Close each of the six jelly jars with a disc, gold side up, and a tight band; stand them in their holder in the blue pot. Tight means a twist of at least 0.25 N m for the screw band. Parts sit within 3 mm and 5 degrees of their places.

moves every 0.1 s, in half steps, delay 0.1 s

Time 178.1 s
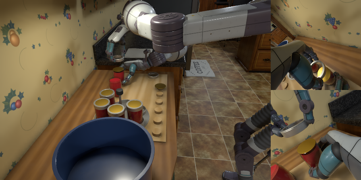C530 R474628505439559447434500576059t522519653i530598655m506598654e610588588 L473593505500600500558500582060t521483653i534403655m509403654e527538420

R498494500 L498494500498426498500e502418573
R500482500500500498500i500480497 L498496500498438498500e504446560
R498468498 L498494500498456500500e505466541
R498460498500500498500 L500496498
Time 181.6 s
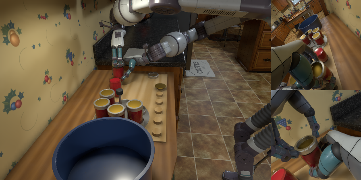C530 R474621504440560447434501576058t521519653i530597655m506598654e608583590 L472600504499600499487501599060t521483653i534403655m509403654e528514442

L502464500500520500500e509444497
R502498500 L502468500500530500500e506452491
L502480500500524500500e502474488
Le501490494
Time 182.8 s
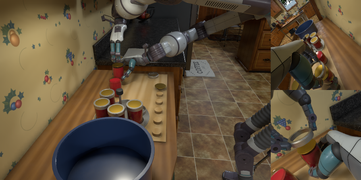C530 R474621504440560447434501576058t522519653i530597655m506597654e608583590 L472593504499600499502501600060t521483653i534403655m509403654e529504440

L498514500498500498500
L498526500499500496500
L498534500
Rt503532493 L500526500
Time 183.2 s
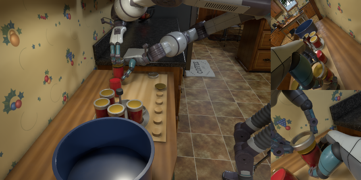C530 R474621504440560447435501576058t522519653i530597655m506597654e608583590 L472597503501600499502501600060t521483653i534403655m509403654e529506441

L502520500
L502516500
L500512500
L500510500
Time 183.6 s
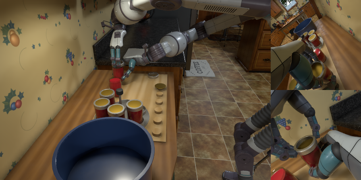C530 R474622505440560447435501576058t521519653i530597655m506597654e608583590 L472601503501600499502501600060t521483653i534403655m509403654e529509442

hold
hold
hold
L502500500500490500500
L502496500500480500500
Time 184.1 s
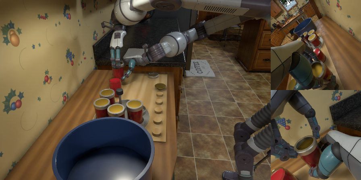C530 R473622505440561447435501576058t521519653i530597655m505598654e608583590 L472601503501600498502502600060t521483653i534403655m509403654e529510442

L502492500500476500500
L502488498500478498500
L500478498e501492504
L500470500502502500500e503476496
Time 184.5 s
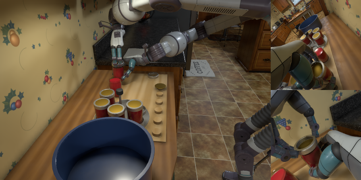C530 R473621504440560447434501576058t521519653i530597655m506597654e608583590 L472600504501600498487502599060t521483653i534403655m509403654e529511444

L500466500500520500500
L502468498500530500500
L502482498500524500500
hold
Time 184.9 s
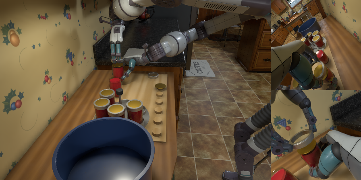C530 R473621504440560447434501576058t521519653i530597655m506597654e608583590 L472594504501600498497502600060t521483653i534403655m509403654e529506442

hold
L500498502
hold
hold
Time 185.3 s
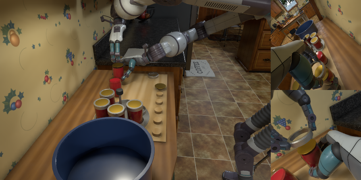C530 R473622504440560447434501576058t521519653i530597655m506597654e608583590 L472593503501600499502501600060t521483653i534403655m509403654e529505441

L500514498
L500530498500500498500
L500536500
L500528502
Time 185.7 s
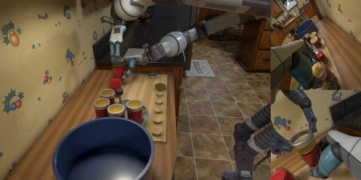C530 R474621504440560447434501576058t521519653i530597655m506597654e608583590 L472596503502600499502501600060t521483653i534403655m509403654e529507441

L500520500
L502516500t503480498
L500512500
L500510500
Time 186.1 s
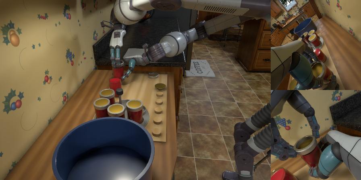C530 R473621504440560447434501576058t521519653i530597655m506597654e608583590 L472601503502600499502501600060t521483653i534403655m509403654e529510442

hold
hold
hold
L502502500500522500500e501482492
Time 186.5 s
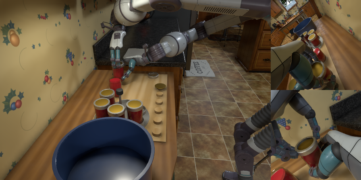C530 R473622504440560447434501576058t521519653i530597655m506597654e608583590 L472602504502600499502501600060t522483653i534403655m509403654e528511442

L500502500500548500500
L500500500500580500500
L498500500502602502500t500480497e502454425
L500502498502614502500
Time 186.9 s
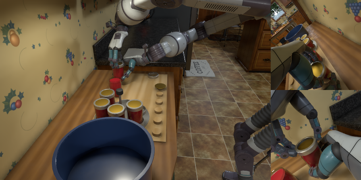C530 R473622505440560447435501576058t522519653i530598655m505597654e608583590 L471602504502600498532501595060t522483653i534403655m509404654e528506437

L500502500502616500500
L500504500502616500500e504502377
L500502502504616501500
L500502502504616503500e515508377
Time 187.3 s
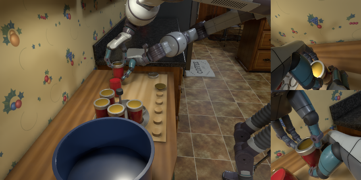C530 R474622504440560447435501576058t522519653i530598655m505597654e608583590 L471602504501600497590500543060t521483653i534403655m509404654e529500417

L500502500504612503500
Rt502531494 L502500500504600501500e516510414
L500498502504586501500
L500500502504578501500e511504457
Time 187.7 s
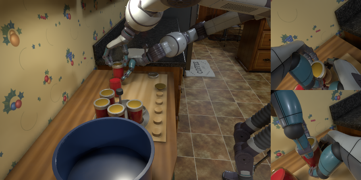C530 R473622504440560447435501576058t522519653i530598655m505598654e608584590 L472602504499600497595500468060t521484653i534404655m509404654e532502396

L500502502504568499500
L500500502504556499500
L500502500504550499500
L498502500504550501500
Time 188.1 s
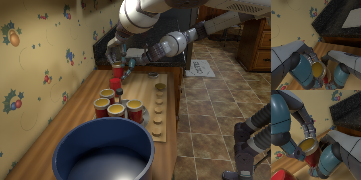C530 R473621505440560447435501576058t521519653i530598655m505598654e608583590 L472602505499600498568500427060t521484653i534404655m509404654e533502390

L498500502504550501500
L500500502502552498500
L500500502502554498500
L500500502504554499500
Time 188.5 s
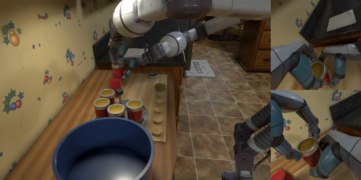C530 R473621505440560447435501576058t521519653i530598655m505598654e608583590 L472602505498600499539500408060t521484653i534404655m509404654e533511386

L502500502504556499500
L502500500502566498500e487558528
L502500502502576500500
L501500504502586498500e480546572
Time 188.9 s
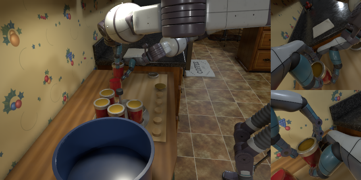C530 R473621505440560447435501576058t521519653i530598655m505598654e608583590 L472602504498600500499500400060t521484653i534404655m509404654e531523388

L502500502500598498500
L504500503500606498500e477528624
L504502503500612498500
L504500503498616498500e490506657
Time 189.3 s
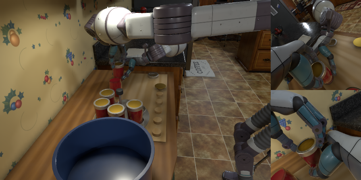C530 R473621505440560447435501576058t521519653i530598655m505598654e608583590 L472603504499600502437501422060t521484653i534404655m509404654e527531405

L504502501498616500500
L504500503496610499500e505494643
L504498501496590499500
L504498501496564499500
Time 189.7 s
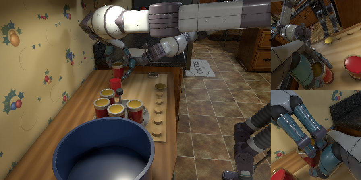C530 R473622505440560447435501576058t521519653i530598655m505598654e608583590 L472603504501600504401501490060t522484653i534404655m509404654e526532433

L502498498496532499500
L502498500
hold
hold
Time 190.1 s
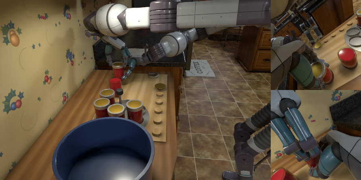C530 R474621504440560447435501576058t521519653i530598655m505598654e608583590 L473603504502600502402501519060t522484653i534404655m509404654e527532442

L502500500500502500500t500487499i499506499m500506499
L502500500500506500500t500497500i500501500m500501500
L502498500500506500500t500501500i500499500m500499500
hold
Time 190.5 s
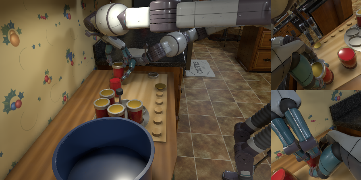C530 R474621505440560447435501576058t521519653i530598655m505598654e608583590 L473603504501600502402501520061t522485653i534403655m509404655e527532442

L500494500500482498500t499500500i500499500m500499500
L500488500500454498500t499500500i500499500m500499500e495496467
L500484500500422500500t500503500i500496500m500496500e492494426
L500484500500400500500t500506500i500492500m500492500e493494385
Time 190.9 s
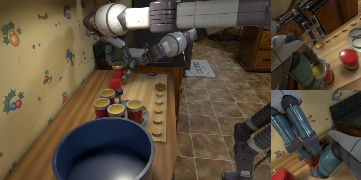C530 R474621505440560447434501576058t521519653i530597655m506598654e608583590 L473602505502600502400501508064t521487653i534402655m509402655e527532440

L500490498502388498500t501508500i500492500m500491500e497500360
L500494498502384498500t500504500m500494500e505498347
L500494500504382499500t500499500
L500496500504386499500t500498500e522482358
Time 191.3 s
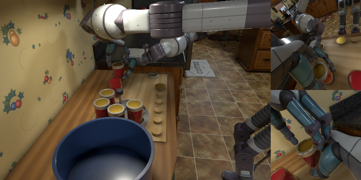C530 R473621504440560447434501576058t521519653i530598655m506598654e608583590 L472600505500600500421500439080t521494653i534393655m509393655e526530415

L500498500506396501500
L500494502506406501500e526462403
L502500500506416501500
L500498500504430501500
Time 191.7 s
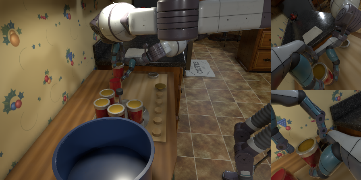C530 R474621504440560447434501576058t521519653i530598655m506598654e608583590 L472600505499600499483499401079t522492653i534393655m509393655e530525392

L500500500504440501500e513446470
L500500500502444502500
L500498500502444502500
L502498500502446502500
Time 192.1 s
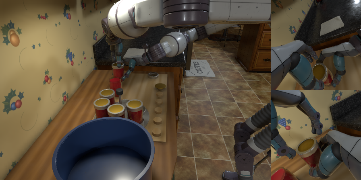C530 R473622504440560447434501576058t521519653i530598655m506598654e608583590 L471600505499600500529500404079t522492653i534393655m509393655e533514386

L502498498500448500500e506464501
L502500498500450500500e500502498
L498502498500450500500e499522492
L496500499500444502500e495520503
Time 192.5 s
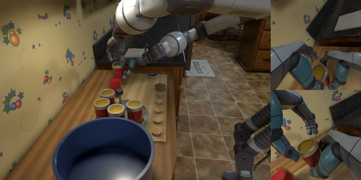C530 R474621505440560447434501576058t521519653i530598655m506598654e608583590 L472600505500600500562500421079t522492653i534393655m509393655e534507386

L498500500498434502500
L502498500498428502500
L500496500498416502500e485494552
L500500498498404502500
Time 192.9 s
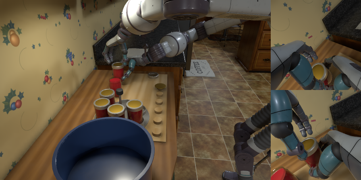C530 R473621504440560447434501576058t521519653i530598655m506598654e608583590 L471600505500600500589500455079t521492653i534393655m509393655e532510388

Rt504532493i499481497 L500500500498392502500e478492598
L500502498496388499500
L502500500494386499500e480506620
L504500499494384499500e484516621
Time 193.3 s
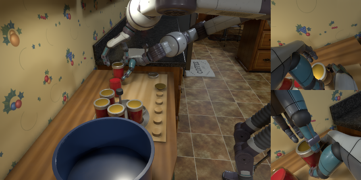C530 R474622504440560447434501576058t521519653i529598655m506598654e608583590 L471600504500600501597500526079t522492653i534393655m509393655e529509404

L504498501494396499500
L504498499494418499500e496518583
L504500499496448499500
L502498498496476499500
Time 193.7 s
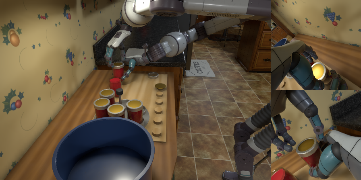C530 R473621505440560447435501576058t521519653i529598655m505598654e608583590 L471600504501600500556500583079t522492653i534393655m509393655e527513424

hold
hold
hold
L504512503t500496500i500503500m500504500
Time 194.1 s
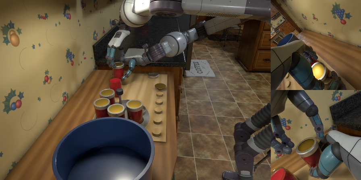C530 R474621504440560447434501576058t521519653i529598655m505598654e608583590 L471600503501600499547501588079t522492653i534393655m509393655e527514427

L506522503t500493500i500506500m500507500
L504518503500502500500t500490500i500509500m500510500
L500504500500508500500t500489500i500510500m500510500
L500498500500522500500t500490500i500506500m500505500
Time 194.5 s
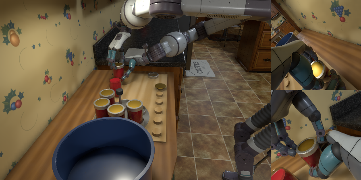C530 R474622504440560447435501576058t521519653i529598655m505598654e608583590 L472603504501600498548501588066t522485653i534399655m509400655e527516428

L502500500502540500500t500497500i499502500m500502500
L500500500502568500500t500485498i499506499m500507498e504474438
L498500500502592500500t501474496i499512498m500513497
L500500500502608500500t502471495i499514498m500514496e511476396
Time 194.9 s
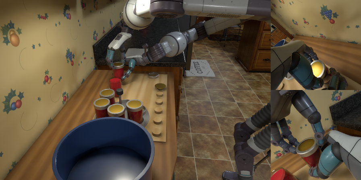C530 R473622505440560447435501576058t522519653i529598655m505598654e608583590 L472603504501600498570501571061t522483653i534402655m509402655e527513421

L502500500502614500500t502469494i499516498m499516496
L502500500502616500500e521492384
L500498502504614501500
L500498502506600501500m500516496e523500413
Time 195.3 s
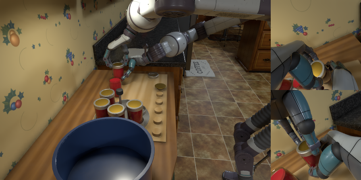C530 R473622504440560447435501576058t522519653i529598655m505598654e608583590 L472603505500600497600500502059t521482653i534403655m509403654e529510401

L502502500506586501500e518492440
L500500502504576501500
L500498502504568499500e508496475
L500500502504560499500
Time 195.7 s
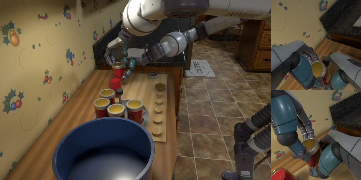C530 R473621505440560447435501576058t522520653i529598655m505598654e608583590 L472603505498600498581500441059t521483653i534404655m509403654e532508389

L498498502504554501500
Rt502531493 L500498502504552501500
L500498502504552501500e499558484
L500500502504556499500e496586487
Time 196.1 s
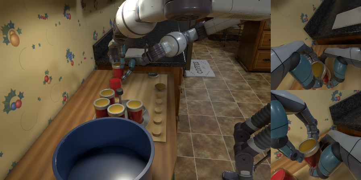C530 R473621505440560447435501576058t521520653i529598655m505598655e608583590 L472603505498600499552500414059t521483653i534404655m509403654e533511386

L500500502504558499500e497600491
L502500502504558499500e497600504
L501498504504564501500e494602523
L501498504502576498500e492604549
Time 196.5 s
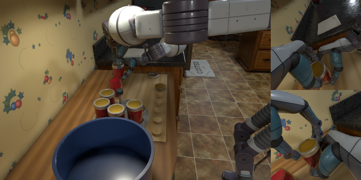C530 R473621505440560447435501576058t520520653i529598655m505598654e608583590 L472604505498600500515500401059t521483653i534404655m509404654e532528384

L504500503502586498500t504468494e487600575
L504502503502596498500
L503500505502600498500
L505498505500588498500
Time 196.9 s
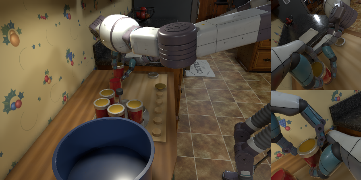C530 R474621505440560447435501576058t520520653i529598655m505598654e608583590 L472604504498600501458501409059t522484653i534404655m509404654e530546397

L507498505500568498500t497468494m500512497
L508498501498542498500t492468494
L506500499t490467493
Rt500533493m501491499 L504500499t489468493m501509497
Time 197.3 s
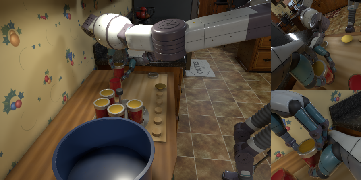C530 R474621505439560448436500577058t523518653i529597654m505596653e608584590 L473604505499600503422501438058t531483653i533403655m508408654e528546414

Lt488468493
R498500502t499527495i500486498m501493499 Lt487469494i500516497
Rt499510499i500495500m501497500 L504500501500508498500
Rt500500499i500501500m500501500 L504500501500510498500
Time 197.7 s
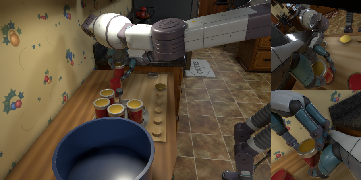C530 R474621504439560449436500577058t523518654i529596654m505596653e608584589 L472604505499600502421500438058t528483653i533402655m507407654e528546415

Rt499500500 L506498501502510498500
Rt499500500i500501500 L504498501500510498500
Rt500499500m500501500 L502498500500508498500t500469494m501514497
R504498501t500498500i500502500m500502500 L500496502500508500500
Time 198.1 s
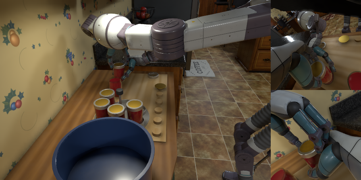C530 R473621505439560448435501576062t523515653i529598654m505598654e608583590 L473604505500600502418501442058t517482653i535404655m509404654e528546416

R516484513t499494500i501507500m500507500 Lt503470495i498514498
R531468532t499492500i501511500m501511501 L502494500
R538452561t498495500i501511500e538470563 L510478489500488500500t505470495m499515496
R539448584t499499500i501503500m501503501e546460575 L520462477500472500500
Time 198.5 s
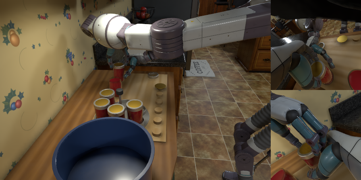C530 R476618507440560447435501576075t523510654i529605655m505605654e611582594 L473604505500600502416501445058t516482653i535404655m510404655e528546418

R522452601i500498500m500499500e549456573 L539464448500454500500t506470495i497515498e522512366
R504464608500498502500i500496500m500498500e548460565 L558478420500444500500
R488476611e542462554 L569494402502436498500
R480478610500500502500e535464544 L570494398504434499500
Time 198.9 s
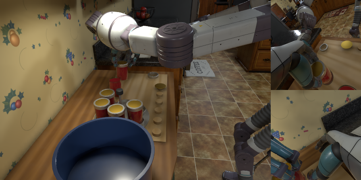C530 R481609526440560447434501576079t522509653i530608655m506608655e620574607 L480599496499600501434500424058t518482653i534403655m509404654e531547395

R482482594500500502500e527470533 L567496400504434499500
R488490573e518480523 L562498397502434498500t504469494
R493494539e510488512 L548500393503434496500
L535502386504432499500
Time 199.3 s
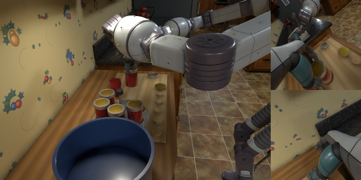C530 R478606545439559447434500575078t522509653i530607655m506607655e626568614 L492599476498600501475500403058t519482653i534403655m509404654e546545359

L522504382504432499500
L516506381502434498500
L507506384502438498500
L506506390502440500500t504469494i498516497
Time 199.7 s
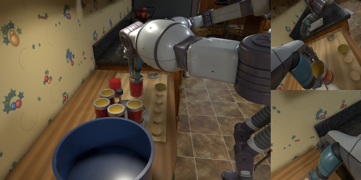C530 R478606547439559447434500575078t522509653i530607655m506607655e627568615 L497600452498600502522502403058t520482653i534403655m509404654e566539334

L505504410500450500500
L503500432500464500500
L500500464500480500500
hold
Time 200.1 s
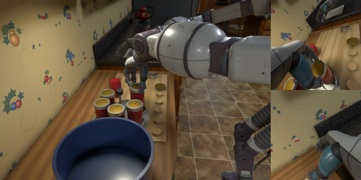C530 R478606547439559447434500575078t522509653i530607655m506607655e627568615 L498602433498600502555503416058t521482653i534403655m509405654e582532322

L500498500
hold
hold
hold
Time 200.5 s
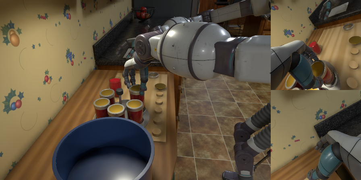C530 R477606547439559447434500575078t522509653i530607655m506607655e627568615 L498602432498600502558503418058t521482653i534403655m509405654e583532321

L502512500
L500526500
L500536500t504469494m500513497
L500530500
